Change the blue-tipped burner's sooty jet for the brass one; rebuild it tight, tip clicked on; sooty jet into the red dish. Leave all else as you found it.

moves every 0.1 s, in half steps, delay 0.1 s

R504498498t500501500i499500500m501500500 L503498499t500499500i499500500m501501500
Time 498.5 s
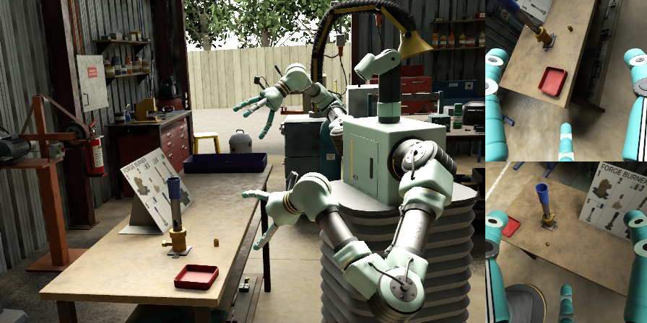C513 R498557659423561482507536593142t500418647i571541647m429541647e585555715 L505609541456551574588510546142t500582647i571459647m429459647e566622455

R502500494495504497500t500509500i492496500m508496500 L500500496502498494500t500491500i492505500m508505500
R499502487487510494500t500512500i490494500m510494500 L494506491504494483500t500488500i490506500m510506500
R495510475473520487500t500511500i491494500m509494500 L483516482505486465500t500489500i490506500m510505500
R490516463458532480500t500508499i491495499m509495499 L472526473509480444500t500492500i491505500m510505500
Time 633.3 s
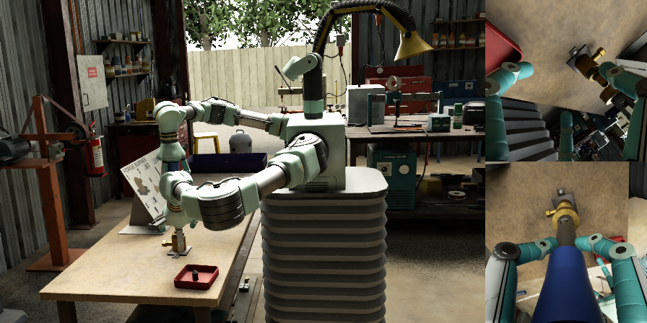C513 R432604620501600500557500418024t500481644i518510644m483510644e467550681 L438634584488582556407471522089t500553647i545474647m454474646e481581490

hold
hold
hold
R504492505 L505498503
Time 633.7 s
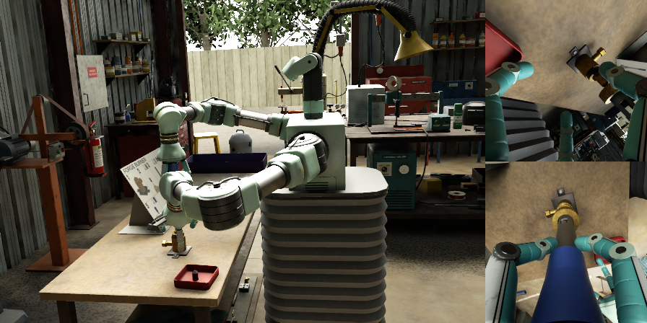C513 R432604619500600500557500418024t500481644i518510644m483510644e467550681 L438634584488582556407471522089t500553647i545474647m454474646e481581490

R505492508 L506498506
hold
hold
hold
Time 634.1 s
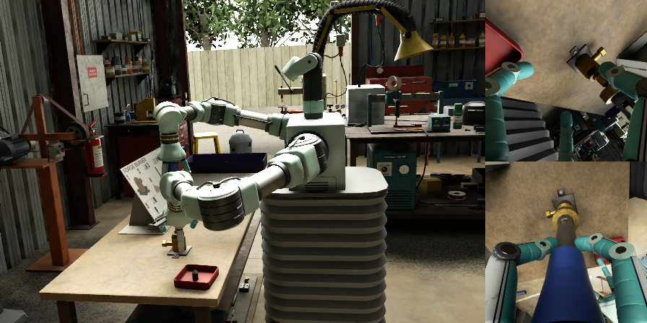C513 R432604620500600500557500418024t500481644i518510644m483510644e467550681 L439634584488582556407471522089t500553647i545474647m454474646e481581490

R503500502
R502508501
R502522501
R502530501
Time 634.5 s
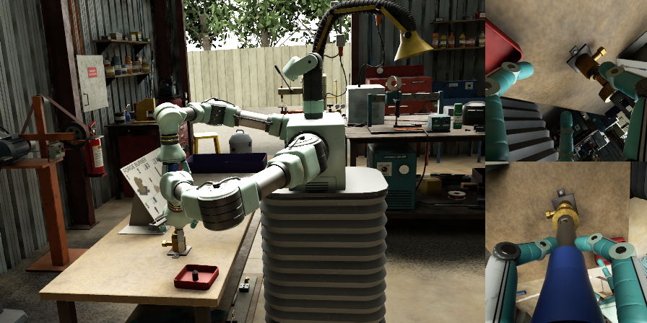C513 R432606620500600500557500418024t500481644i518510644m483510644e467551681 L439634584488582556407471523089t500553647i545474647m454474646e481581491

R503538502
R503540502
R503536502
R504530500
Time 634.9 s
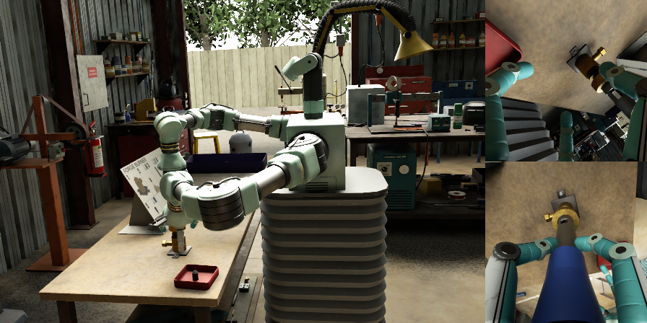C513 R431614620500600500557500418024t500481644i518510644m483510644e466555682 L439634584488582556407471523089t500553647i545474647m454474646e481581491

R503520502
R503514502
R503506502
R503504502
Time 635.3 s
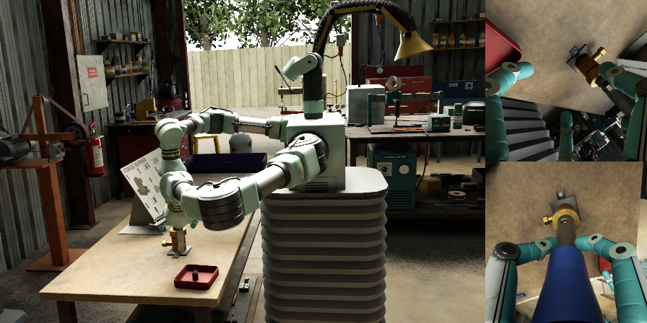C513 R431618620500600500557500418024t500481644i518510644m483510644e465559682 L439634584488582556407471523089t500553647i545474647m454474647e481581491

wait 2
R503502502t500523487i470484479m528483479
Rt500508497i489494495m511493495
R504504500t500499500i501500500m500500501
R504506500t500498500i502501500m499501500
R503512502t500497500i502501500m498502500
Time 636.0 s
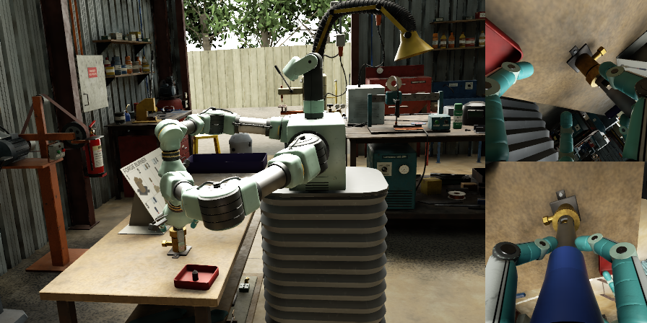C513 R431619620500600500557500418026t500479645i519511645m482510645e465560682 L439634584488582556407471523089t500553647i545474647m454474646e481581491

R503516502t500497500i503502500m497502500
R503518502t500486501i512507501m487507501
R503518502t500477501i519511501m480511501
R505522503t500480501i518511501m482510501
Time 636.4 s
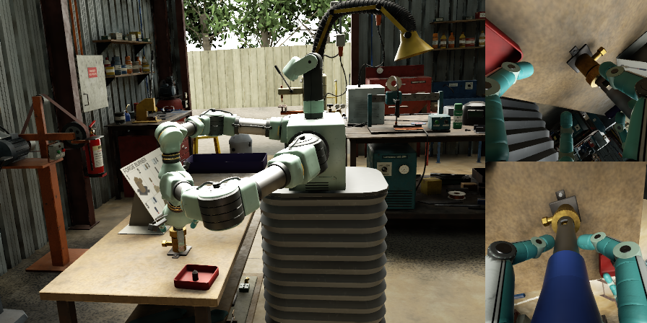C513 R431621620500600500557500418037t500473645i523513645m477513645e465561682 L439634584488582556407471523089t500553647i545474647m454474646e481582491

R503524502t500488501i512507501
hold
Rm497502500
Rt500499500i501501500
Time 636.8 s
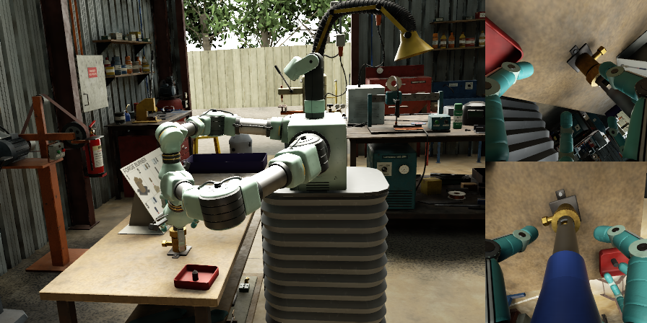C513 R431621620500600499557500418078t500453647i541523647m460523646e465561682 L439634584488582556407471523089t500553647i545474647m454474646e481582491

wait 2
R505516503e498520499 L501498503
R504506505
R504482505 L501498506
R503452502
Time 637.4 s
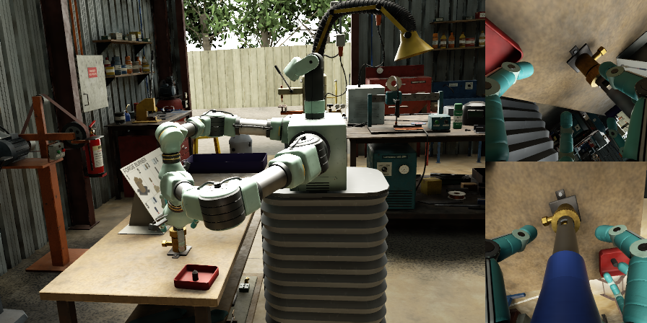C513 R431621620500600499557499418080t500452647i541524646m458524646e465562682 L439634584488582556407471523089t500553647i545474647m454474646e481582491

R503414502 L504496505
R507384504 L507496504
R511374512499500502500 L511496509498490499500
R517380522500500504500 L515500521497478498500
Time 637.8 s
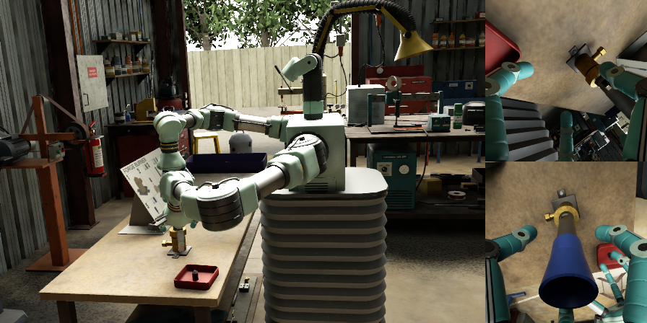C513 R431609620500600500557500418080t500452647i541524646m458524646e466554682 L439634585488582556407471523089t500553647i545474647m454474646e480582491

R523406546498500511500 L525506542494460498500
R532432568498500515500 L534510562494446498500
R543458592497500519500 L540510578496432500500
R551474606495500523500 L541510588497424501500
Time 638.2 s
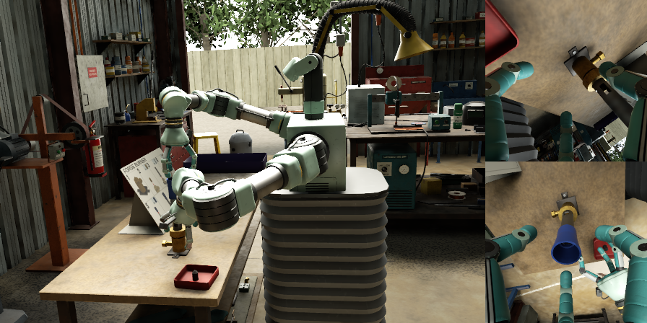C513 R435591626495600499557502418080t500452647i541524646m458524646e471542689 L442635590479584550404473504090t500553647i545474647m454474646e476583495

R552486604495500523500 L537506583502424501500
R544490587497500519500 L528502568502434501500e419506619
R537492569498500515500 L520500551503446499500e426440612
R533492557499500513500 L513500539500454500500e429380618
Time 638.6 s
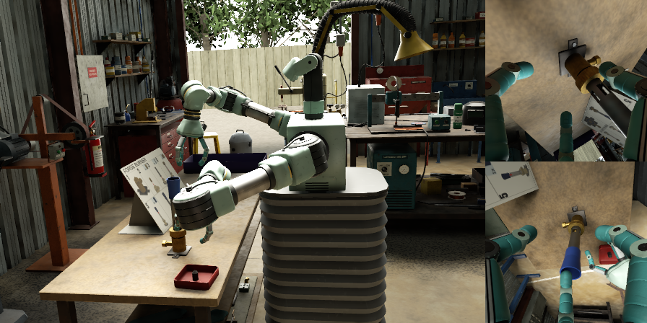C513 R442588644481598496556508418080t500452647i541524646m458524646e480542710 L448637604460584536411473463090t500553647i545474647m454474646e462589514

R532492558499500513500e539514565 L511502535498454499500e440368630
R541490581498500518500 L509502546497440498500e449402662
R553492607497500524500 L509506560497422498500e461456684
R561488627494500527500 L507502571497408501500e475490691
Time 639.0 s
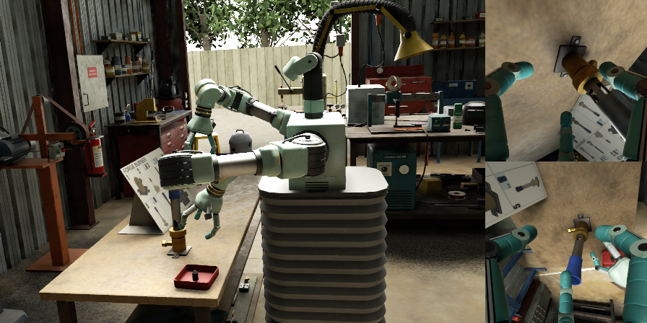C513 R448587655472596495555512418080t500452647i541524646m458524646e488544723 L449638611451584522426474438090t500553647i545474647m454474646e450569538

R565486632493500529500 L506502575499404502500e493510678
R562486625494500527500 L498500570501404503500
R556488609497502527500 L488500563502404501500
R543490582499502521500 L476500556501404498500
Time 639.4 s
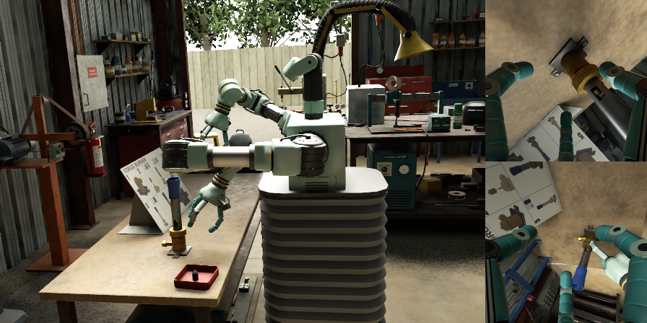C513 R458585679455589491553518417080t500452647i541524646m458524646e511550745 L449639623447584491472473408090t500553647i545474647m454474646e448568570

R530492553499500513500 L468500551500404496500
R516494527 L464500548498410499500
L466500545495418504500
L475498536495436508500
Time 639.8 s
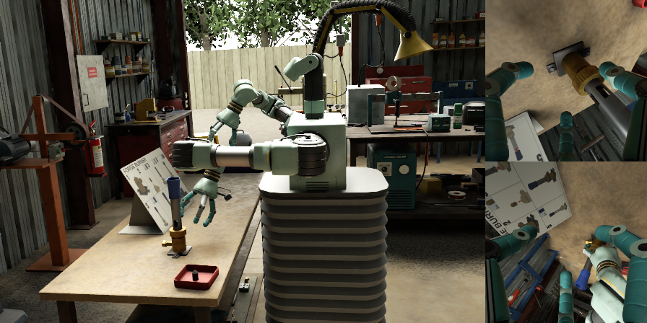C513 R464584691447584490550522417080t500452647i541524646m458524646e528556754 L444639632462585463528472408090t500553647i545474647m454474646e451572588

L483496523496454507500
L492496509497476505500
hold
L501498498
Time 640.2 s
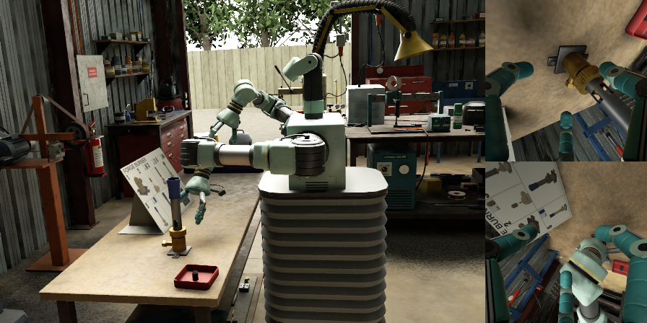C513 R464584692447584490550522417080t500452647i541524646m458524646e528556754 L441639638474582449557471423090t500553647i545474647m454474646e455573599

R502498497
hold
hold
hold
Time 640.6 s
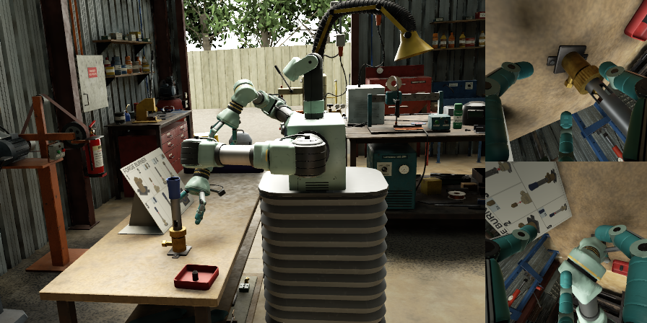C513 R464584691447584490551522417080t500452647i541524646m458524646e528556754 L441639638474582449558471424090t500553647i545474647m454474646e456573600

R500498496 L502498497
R500498493 L500498493
hold
hold
